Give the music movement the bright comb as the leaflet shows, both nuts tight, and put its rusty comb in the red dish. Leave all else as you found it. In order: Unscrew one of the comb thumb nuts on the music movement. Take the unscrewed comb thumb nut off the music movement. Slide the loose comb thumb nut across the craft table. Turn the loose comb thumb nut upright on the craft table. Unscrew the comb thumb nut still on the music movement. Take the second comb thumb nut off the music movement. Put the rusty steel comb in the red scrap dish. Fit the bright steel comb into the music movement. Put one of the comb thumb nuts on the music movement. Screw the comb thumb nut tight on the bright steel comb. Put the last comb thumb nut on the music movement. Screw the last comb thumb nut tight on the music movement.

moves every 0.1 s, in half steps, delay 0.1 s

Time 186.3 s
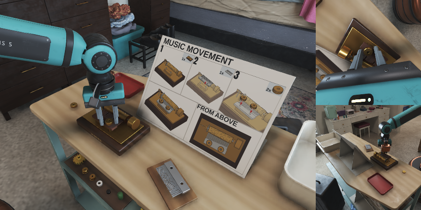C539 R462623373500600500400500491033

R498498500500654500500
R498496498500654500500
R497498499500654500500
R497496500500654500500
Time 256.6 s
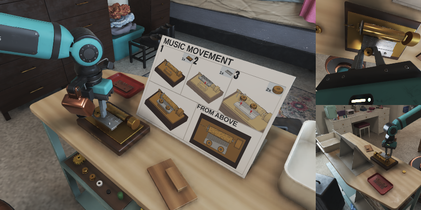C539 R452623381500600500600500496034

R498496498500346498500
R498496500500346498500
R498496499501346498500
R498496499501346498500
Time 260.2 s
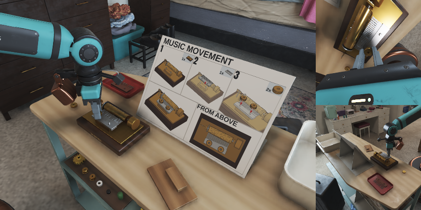C539 R451623381500600500504500400024

R500498498500652500500
R500498498500654500500
R499498498500654500500
R499498498500654500500
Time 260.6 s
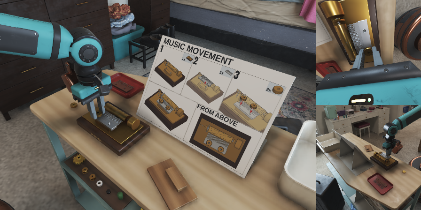C539 R451623381500600500430500428024

R498498499500654500500
R498498499499654502500
R498498499499654502500
R498498500500654502500
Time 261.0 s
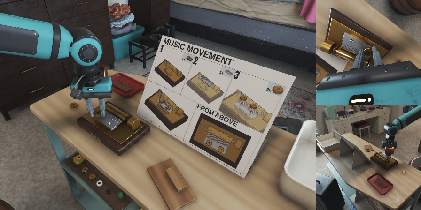C539 R451623381500600500400500504024

R500498500500654500500
R499498498500654500500
R499498498500654500500
R499498499500654500500
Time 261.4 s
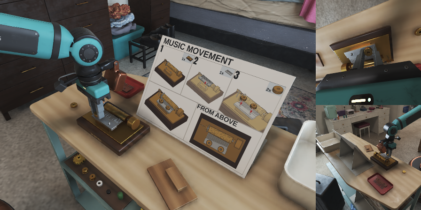C539 R451623381500600500436500577024

R498498499500654500500
R500498500500654500500
R500498500500654500500
R500498500500654500500
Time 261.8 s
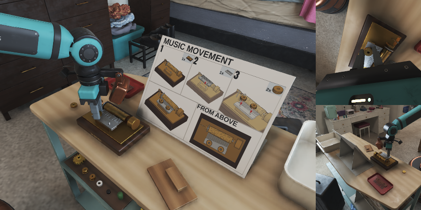C539 R451623381500600500514500599024

R500498498500654500500
R499498498500654500500
R499498498500654500500
R498498499500654500500
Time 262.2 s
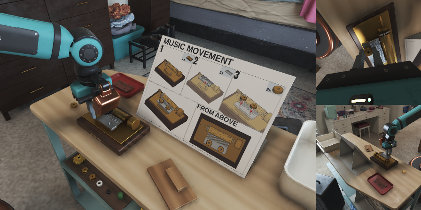C539 R451623381500600500588500547024

R498498499500654500500
R498498499500654500500
R500498498500654500500
R500498498500646500500
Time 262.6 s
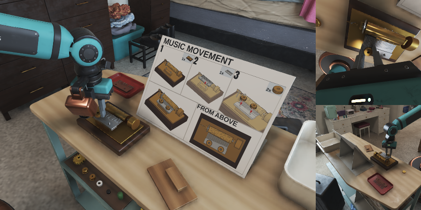C539 R451623381500600500594500466024

R499498498500606500500
R499498498500562500500
hold
hold
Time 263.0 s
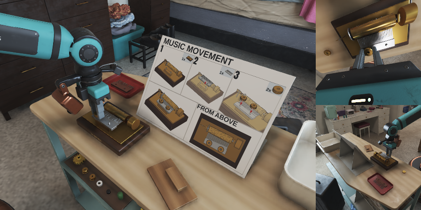C539 R451623381500600500569500428024

hold
hold
R499498499500454500510
R499498499500406500509
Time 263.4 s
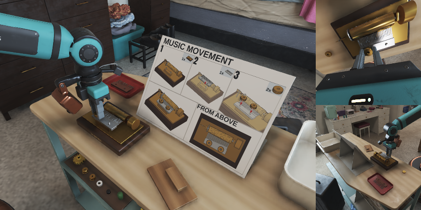C539 R451623381500600500571500430025

R499498499500368500500
R500498500500352500500
R498496501500348500500
R498496500500346498500
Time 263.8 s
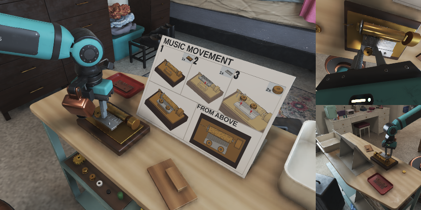C539 R452623381500600500600500496033

R498496500500346498500
R498498500500346498500
R498498499500346500500
R498498499500346500500
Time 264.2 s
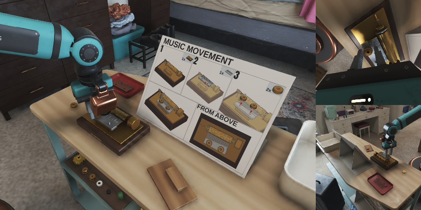C539 R451623381500600500577500564033

R499498499500346500500
R497498499502346499500
R497498499502348499500
R498498498502348500500
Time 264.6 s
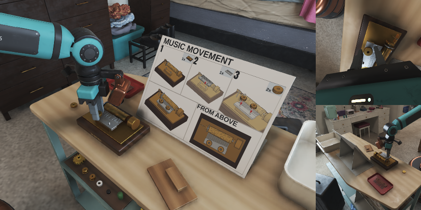C539 R451623381500600500494500600033

R498496498500346500500
R498498499500346500500
R498498499500346500500
R498498499501346498500
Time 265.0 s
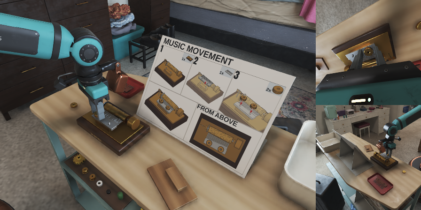C539 R451623381500600500422500562033

R499498498502346499500
R498496501500346500500
R498498501500346500500
R500498500500346500500
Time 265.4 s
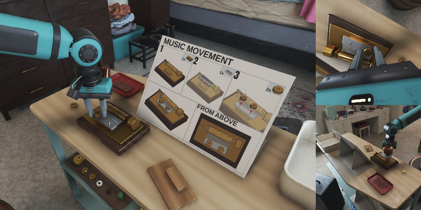C539 R451623381500600500400500494033

R498498500500346500500
R498496499500346500500
R498498499500346500500
R499498499500346500500
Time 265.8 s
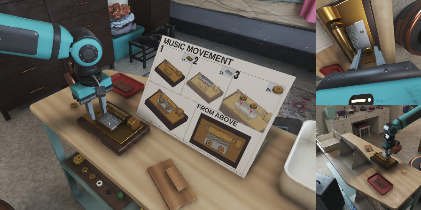C539 R451623381500600500438500422033

R499498498500348500500
R498498501500354500500
R498498500500392500500
hold
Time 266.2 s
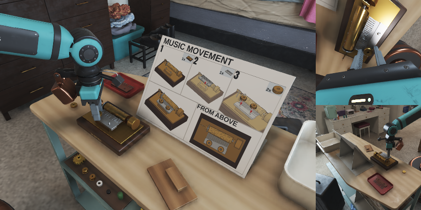C539 R451623381500600501521501402033

hold
hold
hold
R498496499500500500467
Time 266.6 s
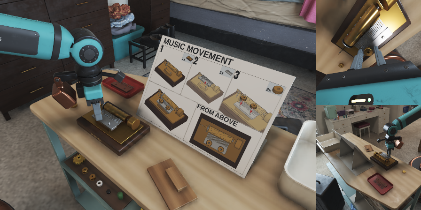C539 R451623381500600500531501405033

hold
hold
hold
R498496499500508500500
R498498499500546500500
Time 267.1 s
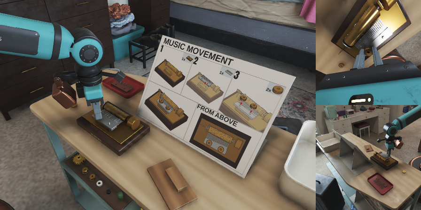C539 R451623381500600500531500405023

R498498499500592500500
R498498499500628500500
R498498500500644500500
R498498498500650500500
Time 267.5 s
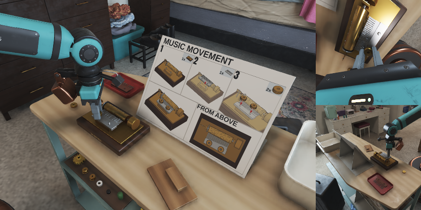C539 R451623381500600500495500400023

R500498498500652500500
R499498498500654500500
R499498498500654500500
R498498499500654500500
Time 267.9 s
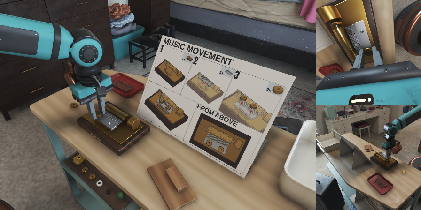C539 R451623381500600500423500436023

R498498499500654500500
R498498499499654502500
R498498500500654502500
R500498500500654502500
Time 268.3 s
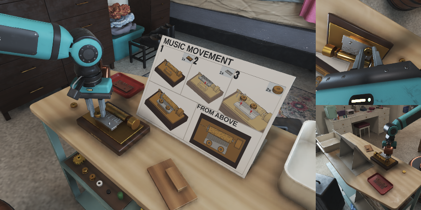C539 R451623381500600500401500514023

R500498500500654500500
R500498500500654500500
R499498499500654500500
R498498499500654500500
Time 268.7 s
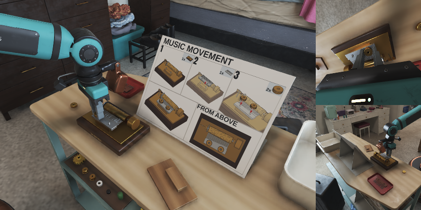C539 R451623381500600500453500588023

R500498500500654500500
R500498500500654500500
R500498500500654500500
R500498498500654500500
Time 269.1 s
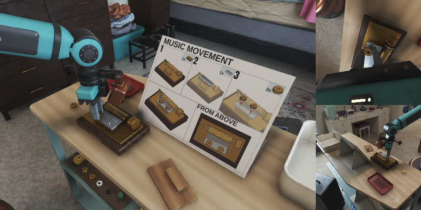C539 R451623381500600500523500597023

R499498498500654500500
R499498498500654500500
R498498499500654500500
R498498499500654500500
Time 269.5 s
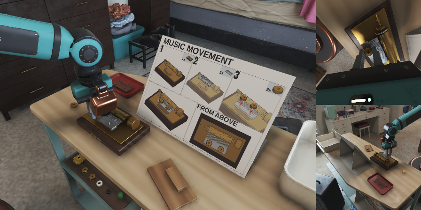C539 R451623381500600500592500538023

R498498499500654500500
R500498498500654500500
R500498498500646500500
R499496498500608500500
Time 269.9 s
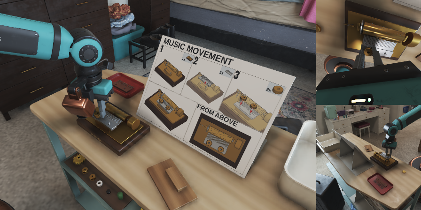C539 R451623381500600500590500457023

hold
R499496498500526500500
hold
hold
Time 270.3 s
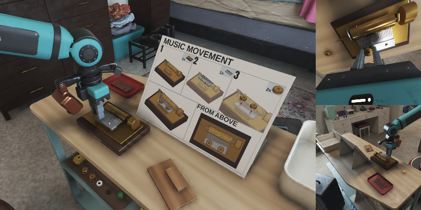C539 R451623381500600500569500428023

hold
R499496499500454500510
R499496499500408500500
R499496499500368500500
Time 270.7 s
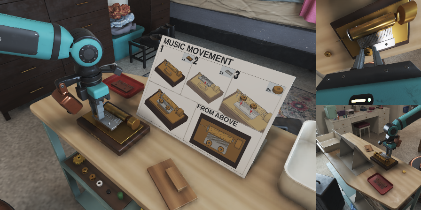C539 R451623381500600500571500430023

R500498500500352500500
R498498501500348500500
R498498500500346500500
R498498500500346500500
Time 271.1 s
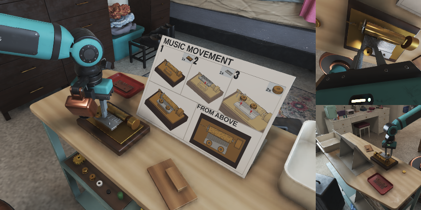C539 R451623381500600500600500496033

R498498500500346498500
R498498499501346498500
R497498498501346498500
R499498499500346500500
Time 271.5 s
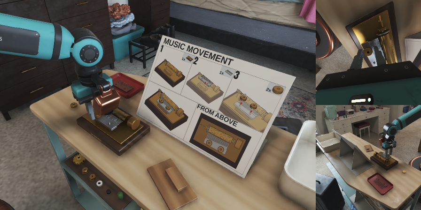C539 R451623381500600500562500579033

R499498498500346500500
R498498501500346500500
R498498500500346500500
R498496500500346498500
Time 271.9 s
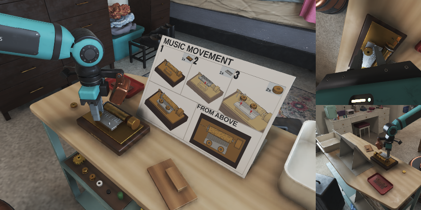C539 R451623381500600500494500600033

R498496499501346498500
R498496499503346499500
R498498499500348500500
R499498498500348500500
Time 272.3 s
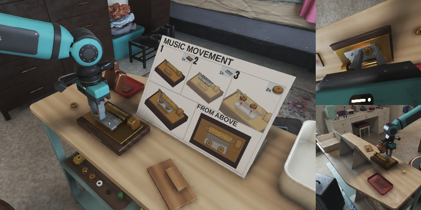C539 R451623381500600500422500562033

R499498498500346500500
R498498499500346500500
R498498500500346500500
R498498500500346500500
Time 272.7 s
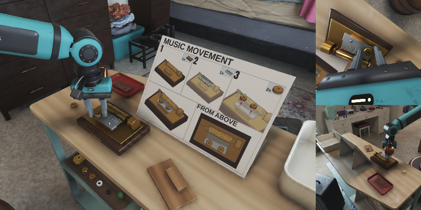C539 R451623381500600500401500484033

R498498499500346500500
R498498499500346500500
R499498499500346500500
R500498500500346500500
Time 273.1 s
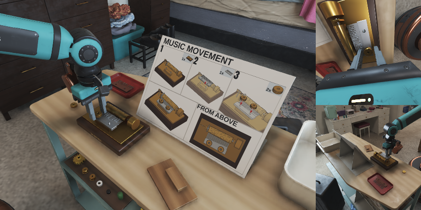C539 R451623381500600500446501416033

R500498500500354500500
R498498500500392500500
hold
hold
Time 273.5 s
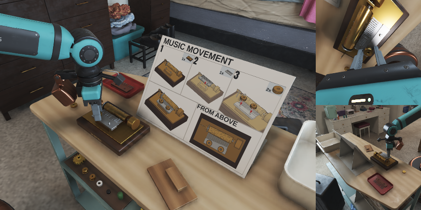C539 R451623381500600501521501402033

hold
hold
R498496499498500499467
hold
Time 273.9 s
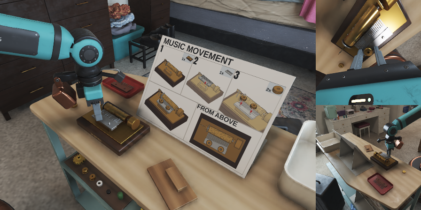C539 R451623381500600501531501405033

hold
hold
R498498499500508500500
R498498499500546500500
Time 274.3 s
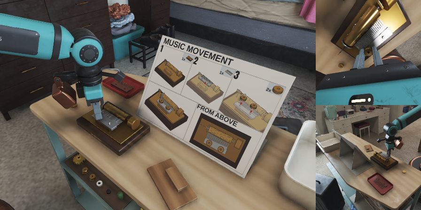C539 R451623381500600500531500405023

R498498499500592500500
R498498499500628500500
R498498500500644500500
R500498500500650500500
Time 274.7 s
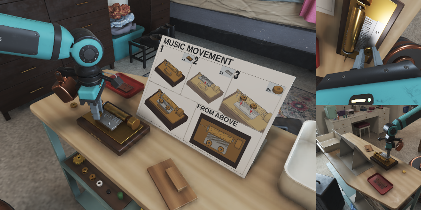C539 R451623381500600500485500401023

R500498498500652500500
R499498498500654500500
R499498498500654500500
R498498499500654500500
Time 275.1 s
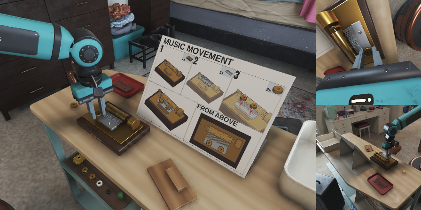C539 R451623381500600500417500444023

R498498499500654500500
R498498499500654500500
R498498500500654500500
R500498500500654500500
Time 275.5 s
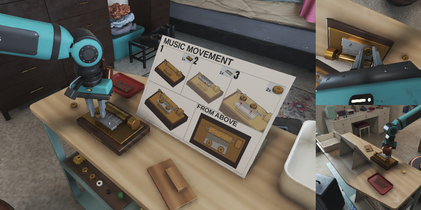C539 R451623381500600500403500524023

R500498500500654500500
R499498498500654500500
R499498499500654500500
R498498499500654500500
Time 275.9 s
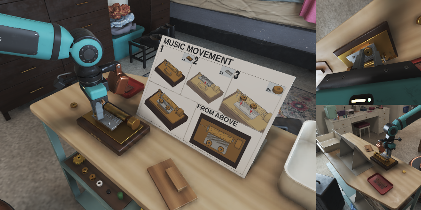C539 R451623381500600500462500593023

R498498499500654500500
R500498500500654500500
R500498500502654500500
R500498500502654500500
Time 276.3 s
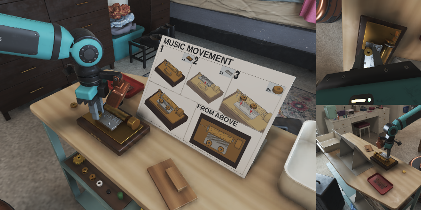C539 R451623381500600500543500590023

R499498498500654500500
R499498498500654500500
R498498499500654500500
R498498499500654500500
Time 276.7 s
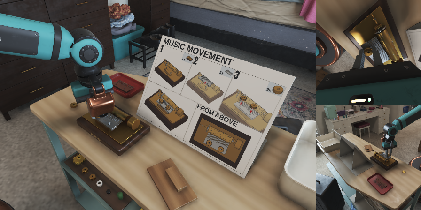C539 R451623381500600500592500538023

R498498499500654500500
R500498500500654500500
R500498500500646500500
R499498498500608500500
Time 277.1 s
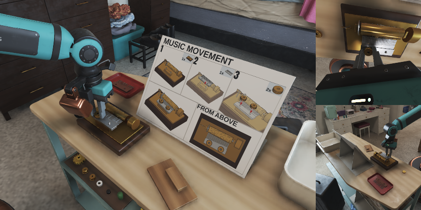C539 R451623381500600500586500448023

hold
R499498498500526500500
hold
hold
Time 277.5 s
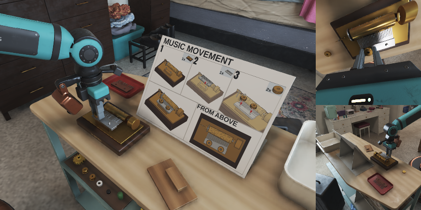C539 R451623381500600500569500428023

hold
R499498499500456500510
R499498499500412500500
R499498499500374500500
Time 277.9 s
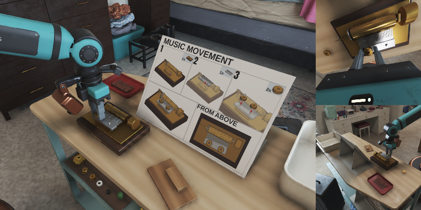C539 R451623381500600500575500434033

R498498501500360500500
R498496501500354500500
R498496501500354500500
R498496498500352498500
